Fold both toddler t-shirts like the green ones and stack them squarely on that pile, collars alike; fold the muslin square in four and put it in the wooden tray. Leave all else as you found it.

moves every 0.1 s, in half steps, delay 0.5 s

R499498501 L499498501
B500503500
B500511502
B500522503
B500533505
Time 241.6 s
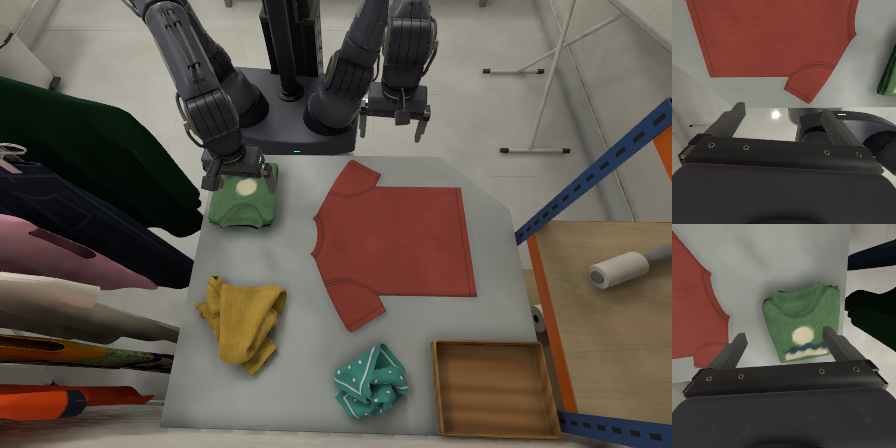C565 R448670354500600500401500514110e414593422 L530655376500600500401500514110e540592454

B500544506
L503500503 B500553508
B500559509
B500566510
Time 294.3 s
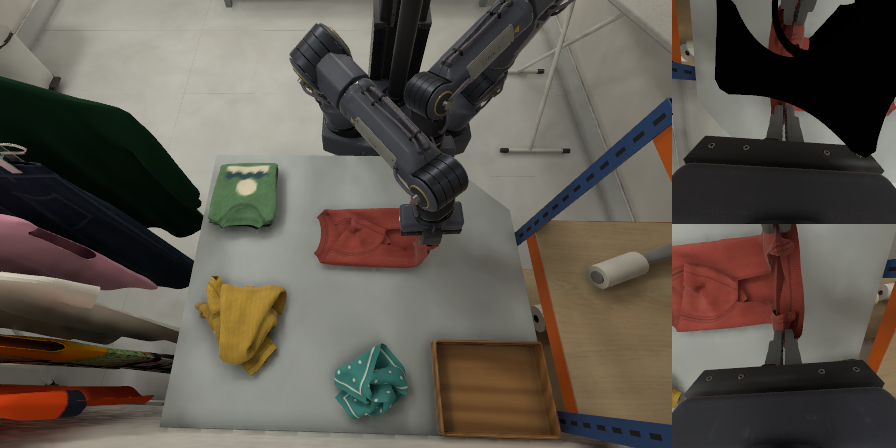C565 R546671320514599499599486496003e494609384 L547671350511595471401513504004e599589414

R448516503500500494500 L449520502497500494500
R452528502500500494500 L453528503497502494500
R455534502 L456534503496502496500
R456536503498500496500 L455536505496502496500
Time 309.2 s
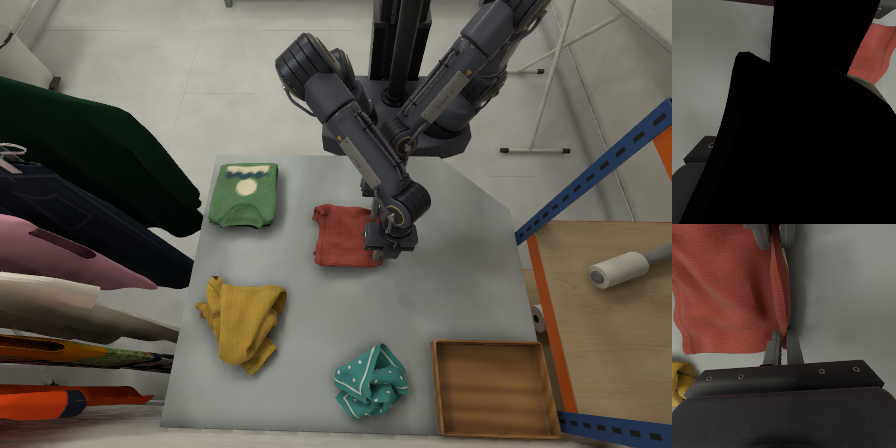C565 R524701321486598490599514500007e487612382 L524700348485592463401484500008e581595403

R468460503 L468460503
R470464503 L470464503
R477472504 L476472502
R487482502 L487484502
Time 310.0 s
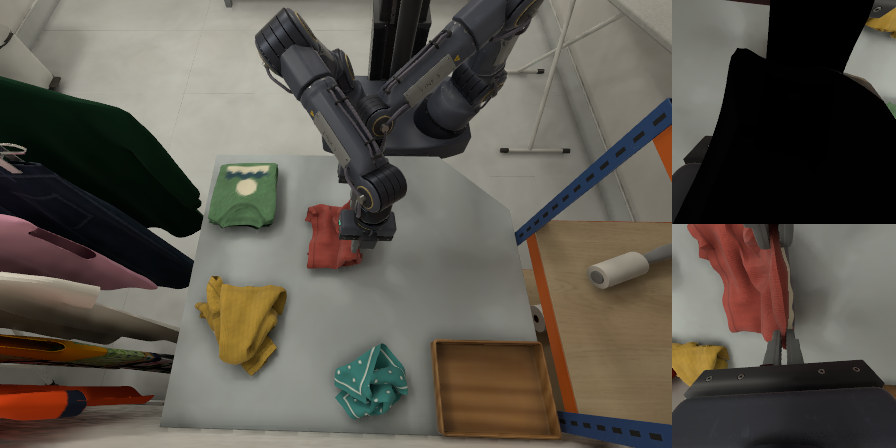C565 R510685321486598490599514500007e478606392 L509685349485592463401484500008e578595405

R501492501e501494496 L501492501e497494497
R501480501e501482496 L501480501e497482497
R501466501e500468497 L501466501e497468497
R501456501e501460499 L500454503e500460497
R501446501e501456501 L501444501e503456500
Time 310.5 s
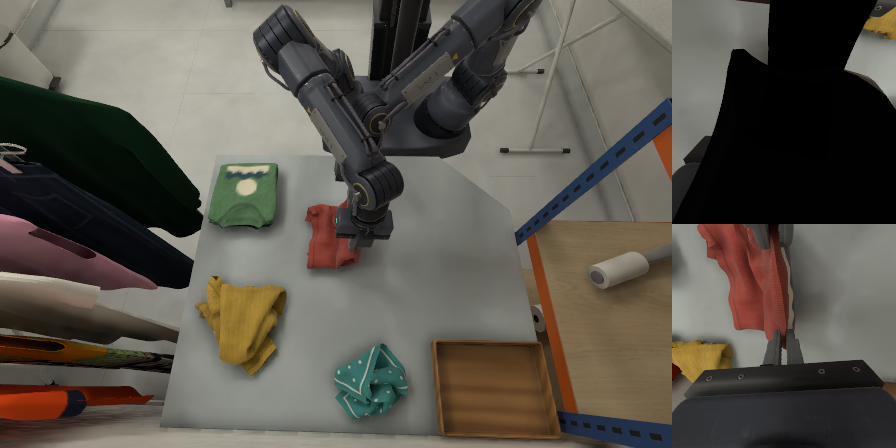C565 R509684321486598490599514500007e478605392 L509684349485592463401484501008e578595405

R501444501e501456501 L501444501e503456500
R500450503e500458500 L503454503e500458500
R500456503e500460497 L500458503e499460499
R501460501e500460497 L500460503e497460497
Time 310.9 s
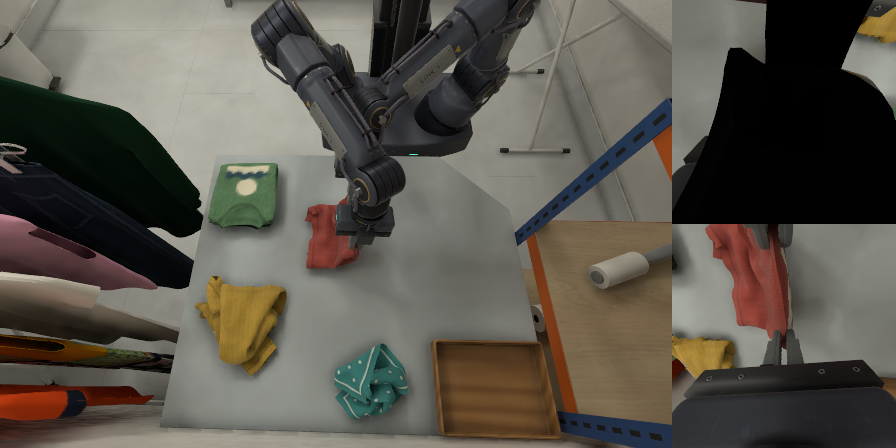C565 R509678321486598490599514500007e478600392 L509678349485592463401484501008e578589405

R501460501e501460496 L501458501e497460497
R501458501e503460497 L501458501e499458499
R501456501e501458499 L501456501e499458499
R501454501e500458497 L500456503e499458499
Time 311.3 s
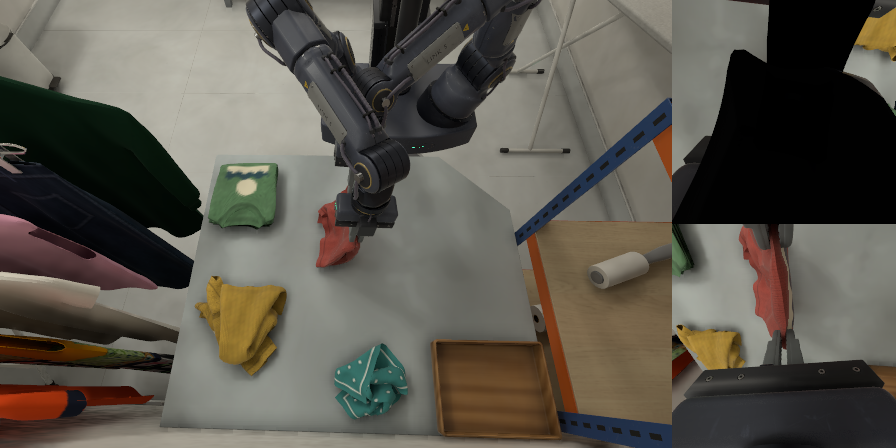C565 R509669321486598490599514500007e478593392 L509669349485592463401484500008e579582406

R500456503e500458497 L501458501e500458497
R500454503e501458499 L501454501e500456497
R500456503e501460499 L503456503e499458499
R501462501e501460496 L502462504e497460497
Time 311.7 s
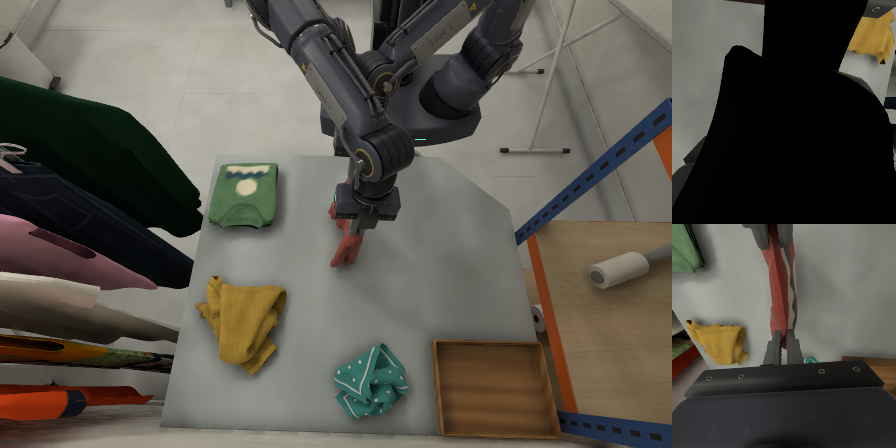C565 R509661321486598490599514500007e478584392 L509660349485592463401484500008e579573406

R501474501e501466493 L500474503e494466495
L501488501
hold
hold
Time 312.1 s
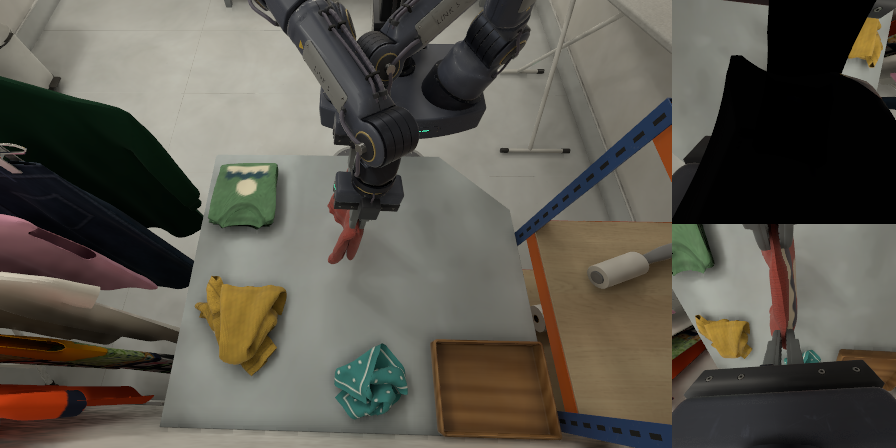C565 R509651321486598490599514500007e478575392 L509651349485592463401484500008e579564406

hold
hold
hold
hold
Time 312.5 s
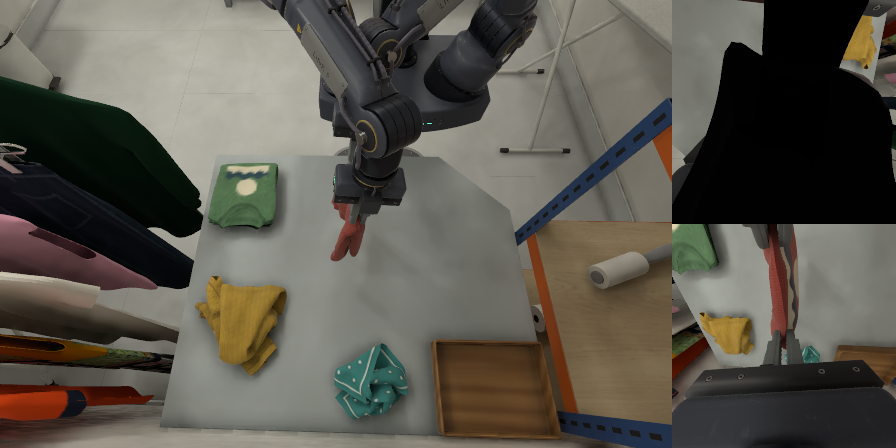C565 R509647321486598490599514500007e478568392 L509647349485592463401484500008e578557405

hold
hold
R499498501500504500500 L501498501500504500500
R496496502500508500500 L501498501500508500500
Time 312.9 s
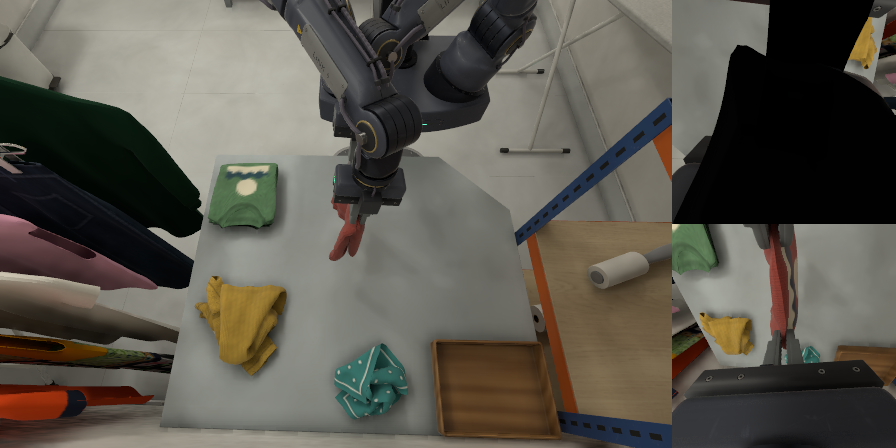C565 R509647321486598490599514500007e478568392 L509647349485592463401484500008e578557405

R490496502500512500500 L503498500500512500500
R487496502500516500500 L503496500500516500500
R482496502500522500500 L503496500500520500500
R479496502500526500500 L503496500500524500500
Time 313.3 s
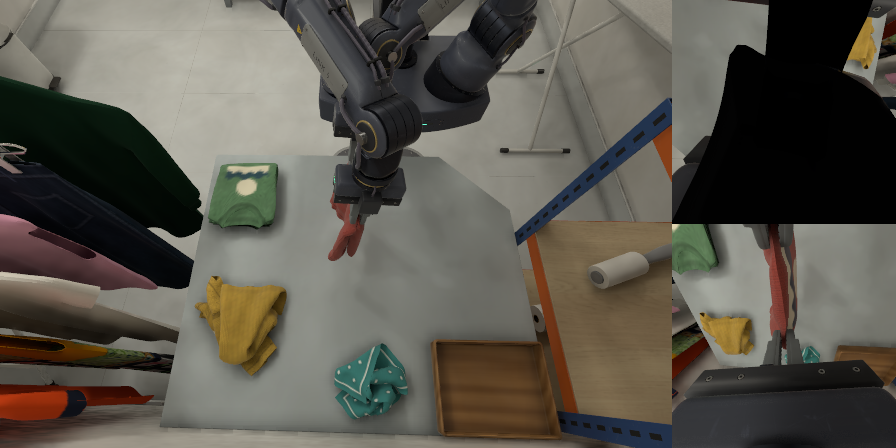C565 R509647321486598490599514499007e478568392 L509647349485592463401484501008e578557405

R475496501500528500500 L501496499500528500500
R473494502500530500500 L503496497500532500500
R472494504499532501500 L503496494500534500500
R472496504499534501500 L503496494500534500500
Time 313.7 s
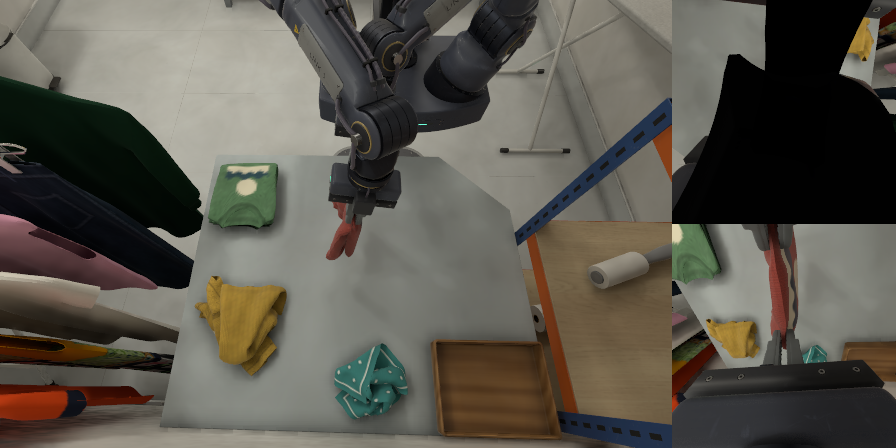C565 R507647321485599492599514490007e478568392 L509646348482592465402484510008e580557404

R470496505500534500500 L501496493500534500500
R471496508501534501500 L498496493500534500500
R472496510501532501500 L498496493501534501500
R472496510500534500500 L498496490501534501500
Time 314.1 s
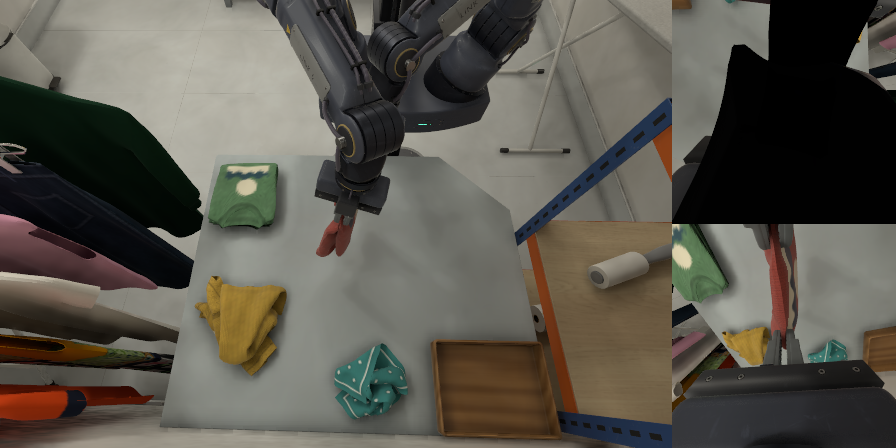C565 R501646321484599495594514470006e477568392 L509646347475592469406485530008e585558401

R471496508500534500500 L498498490500534500500
R472498510500534500500 L495498490500532500500
R474498511500532500500 L495496490499532501500
R472496512499532501500 L494498489500534500500
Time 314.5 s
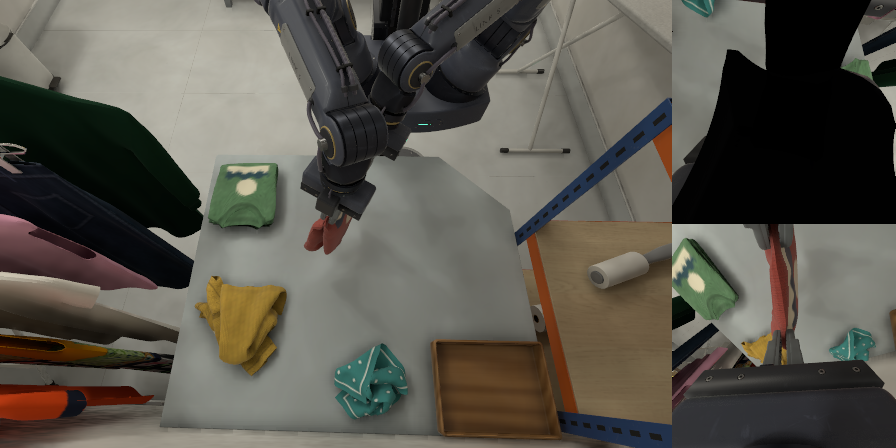C565 R495646322482598499584515448006e477568393 L509645345469592476416485552008e590560396

R474496514499534501500 L494498489500534500500
R474498514500534500500 L492498488500534500500
R474498514500532500500 L491498486499534501500
R474496514501534501500 L490498488500534500500
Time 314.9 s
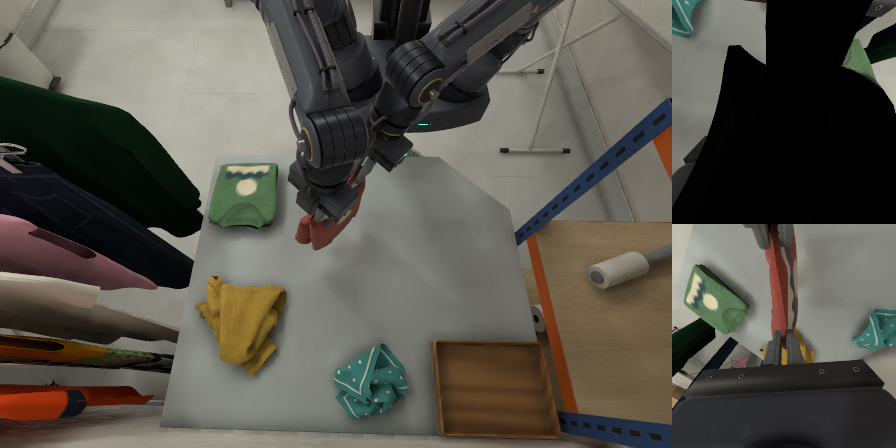C565 R489646324483599503569514430006e476567394 L508645343464592485431484570008e593564389

R475496515501534501500 L490498488500532500500
R476498514500532500500 L488498486500532500500
R477498516500532500500 L487498485500534500500
R477498516500534500500 L485498486500534500500
